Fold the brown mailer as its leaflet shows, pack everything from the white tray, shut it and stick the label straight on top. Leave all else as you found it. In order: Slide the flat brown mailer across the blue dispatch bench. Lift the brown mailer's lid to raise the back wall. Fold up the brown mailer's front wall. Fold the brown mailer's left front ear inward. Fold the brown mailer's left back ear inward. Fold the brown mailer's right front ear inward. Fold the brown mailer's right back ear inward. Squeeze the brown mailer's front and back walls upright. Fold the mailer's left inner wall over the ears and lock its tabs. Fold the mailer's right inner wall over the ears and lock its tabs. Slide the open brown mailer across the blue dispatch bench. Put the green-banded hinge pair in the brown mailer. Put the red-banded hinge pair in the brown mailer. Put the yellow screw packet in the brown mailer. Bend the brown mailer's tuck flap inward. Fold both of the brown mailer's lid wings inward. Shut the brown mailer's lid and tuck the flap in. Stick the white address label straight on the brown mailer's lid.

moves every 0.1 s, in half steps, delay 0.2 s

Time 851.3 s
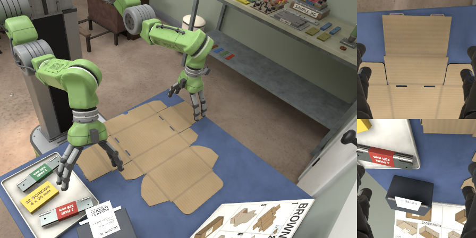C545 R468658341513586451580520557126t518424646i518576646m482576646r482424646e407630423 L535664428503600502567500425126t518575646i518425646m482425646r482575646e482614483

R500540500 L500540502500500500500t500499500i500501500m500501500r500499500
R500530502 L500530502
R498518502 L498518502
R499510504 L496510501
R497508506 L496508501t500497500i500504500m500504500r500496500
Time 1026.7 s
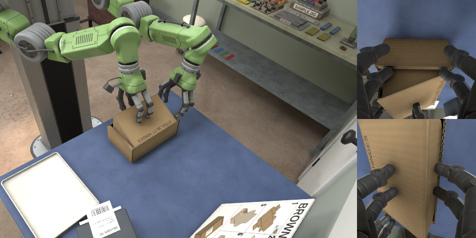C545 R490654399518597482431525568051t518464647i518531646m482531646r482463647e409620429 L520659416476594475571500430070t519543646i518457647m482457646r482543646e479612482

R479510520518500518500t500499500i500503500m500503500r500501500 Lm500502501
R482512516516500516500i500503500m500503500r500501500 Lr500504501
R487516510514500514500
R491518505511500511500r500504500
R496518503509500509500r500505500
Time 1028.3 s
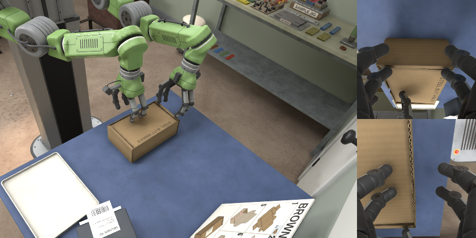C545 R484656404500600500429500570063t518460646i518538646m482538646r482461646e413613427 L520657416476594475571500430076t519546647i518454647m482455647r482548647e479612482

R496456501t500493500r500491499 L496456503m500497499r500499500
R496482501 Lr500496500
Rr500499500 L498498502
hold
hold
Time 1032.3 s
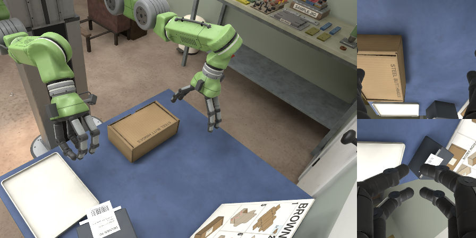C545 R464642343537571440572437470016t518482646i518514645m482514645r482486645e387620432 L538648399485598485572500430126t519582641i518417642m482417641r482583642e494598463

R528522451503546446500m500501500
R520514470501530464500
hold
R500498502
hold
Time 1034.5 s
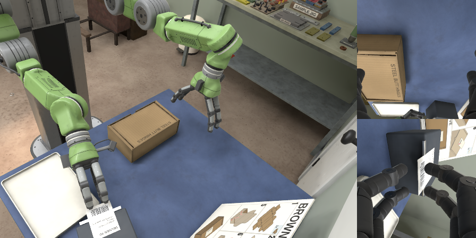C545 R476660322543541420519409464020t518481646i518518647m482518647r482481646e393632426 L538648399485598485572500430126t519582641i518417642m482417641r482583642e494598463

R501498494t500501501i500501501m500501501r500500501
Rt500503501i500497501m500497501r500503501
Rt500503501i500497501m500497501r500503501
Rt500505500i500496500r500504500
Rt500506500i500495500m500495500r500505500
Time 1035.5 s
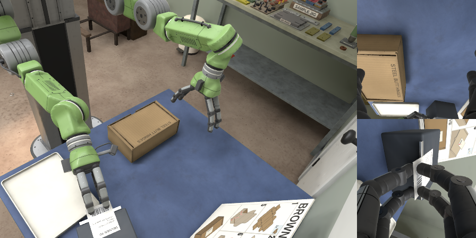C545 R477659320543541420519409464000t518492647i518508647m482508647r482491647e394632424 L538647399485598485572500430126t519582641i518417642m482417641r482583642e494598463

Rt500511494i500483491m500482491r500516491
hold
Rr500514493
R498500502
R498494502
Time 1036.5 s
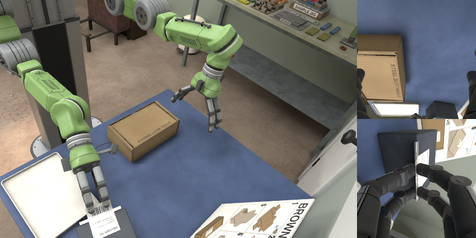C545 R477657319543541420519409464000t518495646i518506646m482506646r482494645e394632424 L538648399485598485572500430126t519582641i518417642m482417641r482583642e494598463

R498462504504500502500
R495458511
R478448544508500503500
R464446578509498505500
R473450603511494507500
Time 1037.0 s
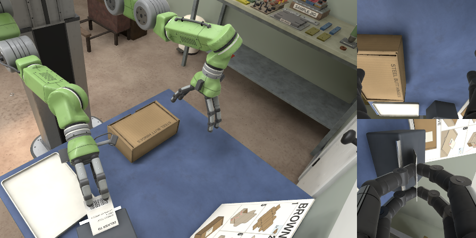C545 R477649320543544421521410462000t518495645i518506646m482506646r482494645e395629424 L538648399485598485572500430126t519582641i518417642m482417641r482583642e494598463

R493464614513492508500
R521478618513488508500
R540492614513484510500
R550498613511482509500
R552498614511482509500
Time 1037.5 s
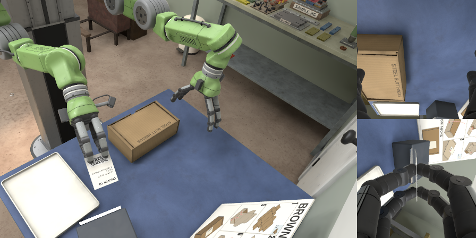C545 R474639345544554428528416455000t518495645i518506646m482506646r482494645e385625434 L538647400485598485571500430126t519582641i518417642m482417641r482583642e494598463

R550498615511482507500
R550496615513482508500t500508496i500484492m500484491r500512494
R548500615513482510500e525496497
R544502611513484510500e528498500
R522518596513488510500e512498504
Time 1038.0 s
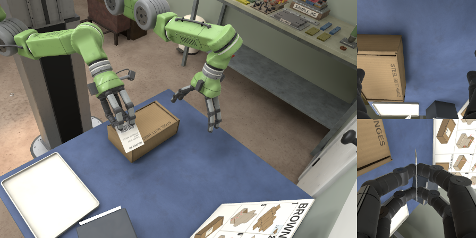C545 R487638374550563441542423452000t518495645i518506646m482506646r482494645e386622435 L538648399485598485571500430126t519582641i518417642m482417641r482583642e494598463

R501526573511492507500e493498505
R490524543507496505500e490500503
Re498500502
hold
R498500500
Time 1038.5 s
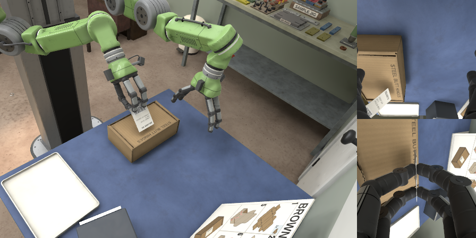C545 R492643395550572451551430450000t518495645i518506646m482506646r482494645e387622436 L538648399485598485572500430126t519582641i518417642m482417641r482583642e494598463

R500502500
R504508497
R509514493500498500500 L493500495
R507520495 L467506461508500497500
R502522500 L437510423519500494500
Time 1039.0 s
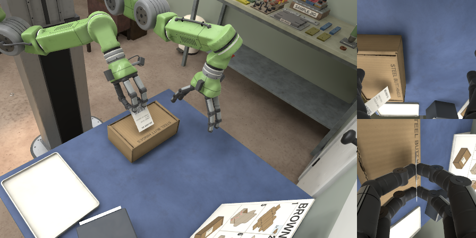C545 R492644395550572452551431450000t518495645i518506646m482506646r482494645e388622436 L538648399485598485572500430126t519582641i518417642m482417641r482583642e494598463

R494524503500500498500 L420514403525502493500
R489524505498500498500e492504501 L418514401523502493500e476458402
R487524508498500498500 L427516412519500494500
R489522511 L438518430515500496500
R491522511502500500500 L461534459510500497500
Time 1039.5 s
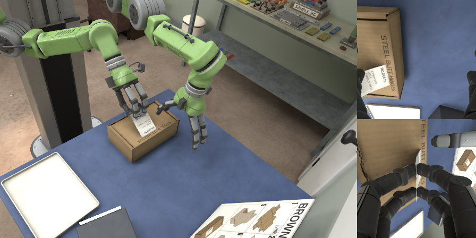C545 R492650395550572452552430450000t518495645i518506646m482506646r482494645e387623436 L524651382489599500571508430126t519582641i518417641m482417641r482583642e489591447

R495522509 L478550483
R497514508 L492546499500500498500
L500530502
L502518502
L499516504
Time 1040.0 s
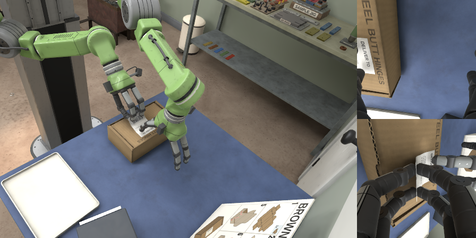C545 R490655396550572452551430450000t518495645i518506646m482506646r482494645e384625436 L515660372491599509571513431126t519582641i518417641m482417641r482583642e487585435

hold
R500500502t500506498i500488494m500488494r500509497 Li500502501
Rt500502499i500496498m500496498r500503499 Li500503501
Rt500499500i500501500m500501500r500499500 Lm500502501
Ri500502500m500501500r500499500 Lm500502502
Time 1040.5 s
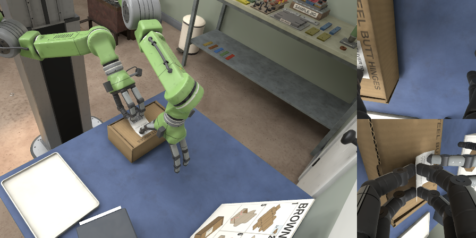C545 R490655396550572452551430450000t518494646i518506646m482506646r482494645e384625436 L515662372491599509571513431126t519582641i518415640m482416640r482583642e487585434

Rt500498500i500502500m500502500r500498500 Li500503502
Rt500498500i500502500m500502500r500497500 Lm500503502
Rt500494500i500506500m500506500r500493500
Rt500486500i500512500m500512500r500486500 Li500503502
Rt500485500r500484501 L500508502
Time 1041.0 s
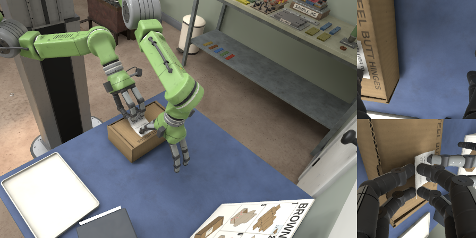C545 R491655396550572452551430450001t518492646i518508646m482508646r482492645e384625436 L515662372490599509571514431126t519583641i518416641m482416641r482583642e487584434

Rt501487500m500508501r500486501 Li500503502m500504502
Rt501492500r500489501
Rt501496500i500499500m500499500r500494501
Rt500505499i500493498m500492497r500504499 Li500505503m500505503
Rt500510498i500487496m500486495r500512497 Lm500506503
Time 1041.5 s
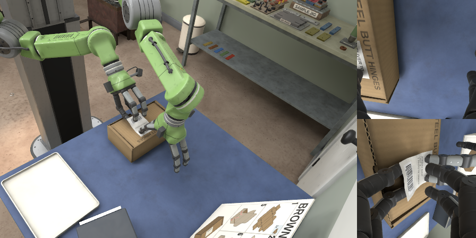C545 R491655396551572452551430450028t518476646i518520646m482520647r482479645e384625436 L515663372490599510571514431126t519583641i518415641m482415641r482583642e487584434

Rt500513497i500485494m500485494r500515495 Li500506503
R498498502t500508498i500490497m500491497r500510497
R500496502t500494503i500512504m500513504r500489504
R500494502m500518505r500484505 Li500505502m500506502
R500494500r500483505
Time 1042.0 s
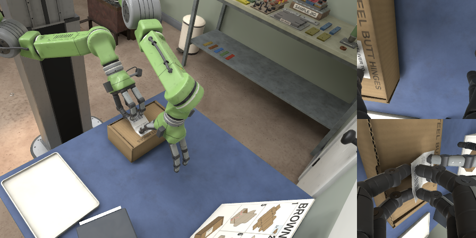C545 R491655396551572452551430450002t519487643i518505641m482506642r482491642e384625436 L515662372490599510571514431126t519583641i518417641m482416641r482583642e487584434

R500496500m500505501r500489502 Lm500506503
hold
hold
R495500505r500496500
R491500511r500497500
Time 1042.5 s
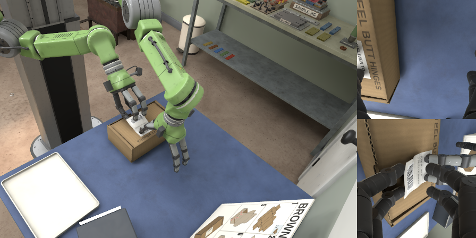C545 R491654396551572452551430450025t519479647i518520646m482522646r482476648e384624436 L515662372490599510571514431126t519583641i518417641m482417641r482583642e487584434

R486498512r500497500
R484496514r500497500 Li500506503
R484494516
R484494516r500499499 Li500507503
R486496516r500502499 Li500507503m500508503
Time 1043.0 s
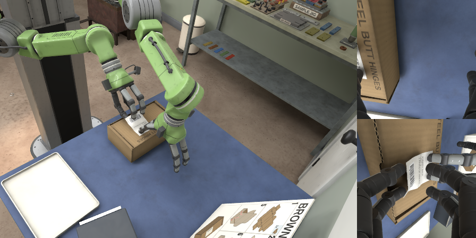C545 R489654398551572452551430450026t519479647i518520646m482521646r482476647e382624437 L515663372490599510571514431126t519583641i518416641m482416641r482583642e487584434

R486498514r500504499 Lm500508503
R493496511 Lm500508503
Lm500508504
hold
R500500500r500501500
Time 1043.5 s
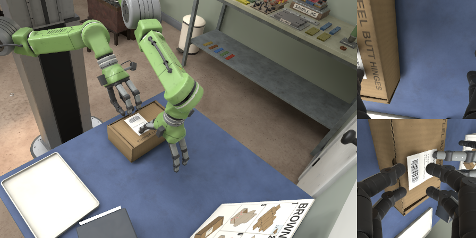C545 R485653402551572452551430450026t519479647i518520646m482521646r482478646e378624437 L515662372490599510571514431126t519583641i518417641m482417641r482583642e487585434

hold
Li500507504
R498488502502500502500 L502500498m500508505
R494466503503498506500 L502490498e495522507
R489454493503494508500t500495499i500506500m500505500r500495500e512494500 L496488503e490546515
R483458474500488512500t500489499i500512500m500511500r500489500 L484492518i500504502
R475468446498480518500t500485500i500516500m500516500r500484500e518502498 L479502525i500498499m500501500
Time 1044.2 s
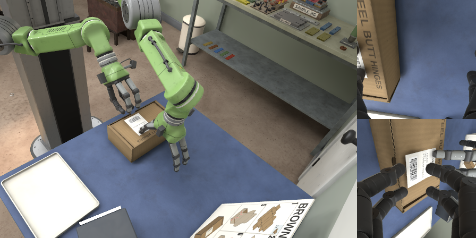C545 R485650402549573453553432449026t519479647i518520646m482521646r482479646e379623437 L515662372490599510571514431126t519583641i518419643m482419643r482583642e487586434

R468466421497472526500t500483500i500518500m500518500r500482500e527498493 L486508518i500495497m500498498
R466466407494468528500t500483500i500518500m500518500r500482500e540498485 L495512507i500494497m500497498
R465464399494466530500t500483500i500519500m500518500r500482500e550492474 L499514504m500496498
R465468399494464530500t500483500i500519500m500518500r500482500 L499508504i500498499m500497498
R465464399494464530500t500483500i500518500m500518500r500481500 L499494504m500498499
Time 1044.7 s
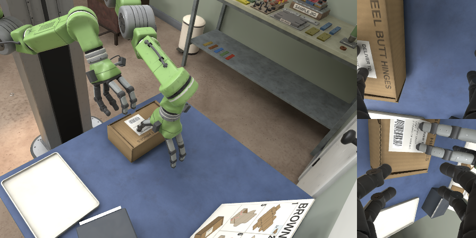C545 R478641387545581461572442462068t519457647i518542647m482542647r482458647e384622436 L512661375491599508571512431126t519582641i518419642m482421643r482583642e484596439

R464466403494464530500t500482500i500518500m500518500r500482500 L493490509
R464462403494466530500t500488501i500515500m500515500r500485500 L481492520
R469470424495474524500t500494500 L477500525
R483482461496486512500t500495500 L486506516
R495496493498496504500t500498499 L495510507
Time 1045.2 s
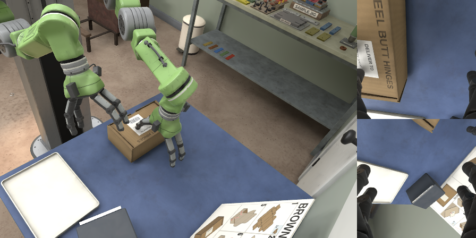C545 R469633361533589470592463491126t519429647i518571647m482571647r482429647e397615424 L511661376491599509571512431126t519583641i518417641m482417641r482583642e482599441

L499512504
L499504504
L501492504i500501501
L495486509i500502501
L481490520
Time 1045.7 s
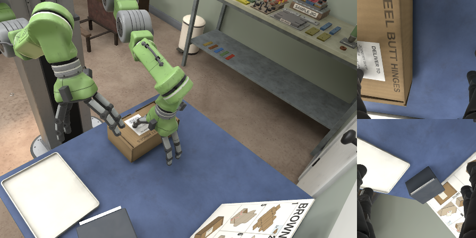C545 R467631356530591471595468498126t519426646i518575647m482574647r482426647e399613420 L509662378491599509571513431126t519583641i518416641m482416641r482583642e481601442

L477500523
L486508516
R499498504 L497510506
L500512502i500499499
L500504500
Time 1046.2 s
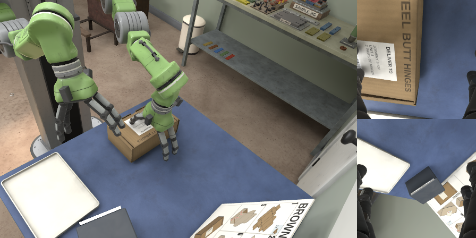C545 R467631356530591471595468498126t519426646i518575647m482574647r482426647e399613420 L506662381492599508571512431126t519583641i518418642m482417641r482583642e479605446

L500492502i500501501
L493486509m500502501
L481490520
L479498522
L486506516
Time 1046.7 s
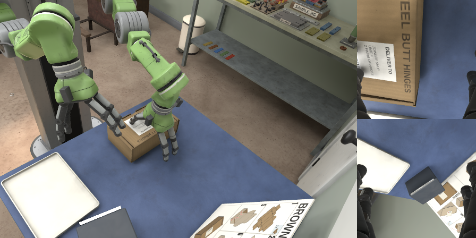C545 R467631356530591471595468497126t519426646i518575647m482574647r482426647e399613420 L506662381491599509571513431126t519583641i518417641m482417641r482583642e479604446

L495510505
L500514502
L502490502498500498500
L501450504493500493500
L510428513489500491500
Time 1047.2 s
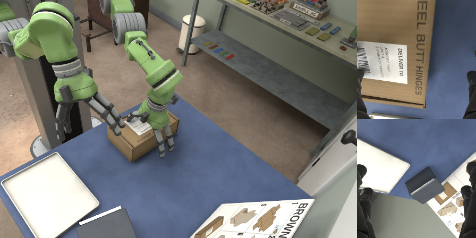C545 R467631356530591471595468497126t519426646i518575647m482574647r482426647e399613420 L503663383491599509571512431126t519583641i518416641m482416641r482583642e477607448

L524436529489496491500
L546456550489494493500
L568464571489492495500
L582464585488490496500
L585464590486490496500
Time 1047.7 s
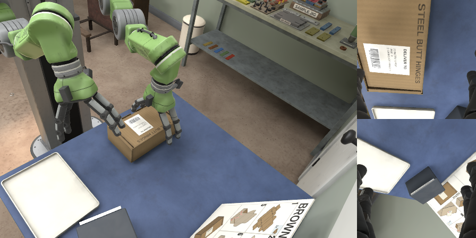C545 R466631356530591471595468497126t519426646i518575647m482574647r482426647e399613420 L508650388498600500573502432126t519583641i518417642m482417641r482583642e476607455

L585464590487490494500
L584464587489490495500
L582462587489488495500
L582462587487488494500
L564472571491492495500e519492537
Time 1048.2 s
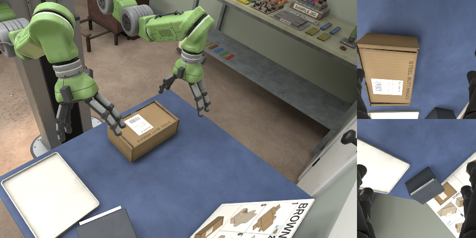C545 R467631356530591471595468497126t519426646i518575647m482574647r482426647e399613420 L530641409502599488579491439126t519583641i518417642m482417641r482583642e482609471

L534486537
hold
L498500500500500500500
hold
hold
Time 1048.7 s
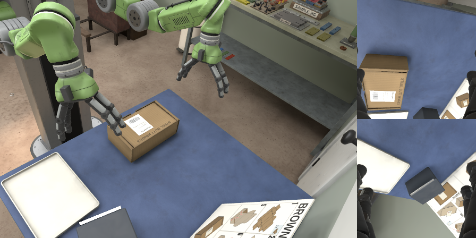C545 R467631356530591471595468497126t519426646i518575647m482574647r482426647e399612420 L543636423506598482582485444126t519583641i518417642m482417641r482583642e486608478

hold
hold
hold
R498498502 L498498502
hold
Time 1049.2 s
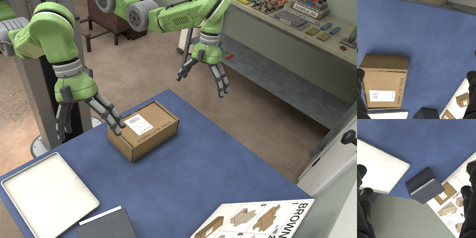C545 R467631356530591471595468497126t519426646i518575647m482574647r482426647e399612420 L543636423506598482582485444126t519583641i518417642m482417641r482583642e486608478

hold
hold
hold
hold
hold
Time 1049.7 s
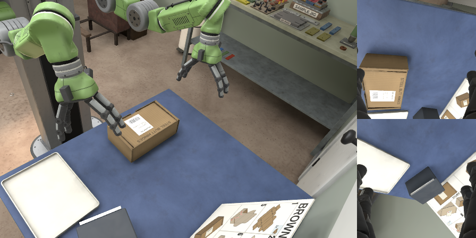C545 R467631356530591471595468497126t519426646i518575647m482574647r482426647e399612421 L543636423506598482582485444126t519583641i518417642m482417641r482583642e486608478

hold
hold
hold
hold
hold
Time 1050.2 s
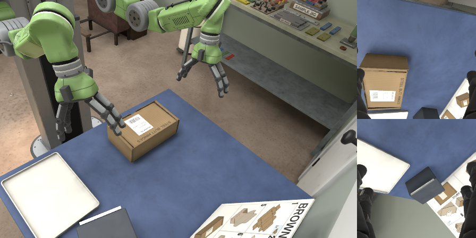C545 R467631356530591471595468497126t519426646i518575647m482574647r482426647e399612421 L543636423506598482582485444126t519583641i518417642m482417641r482583642e486608478

done
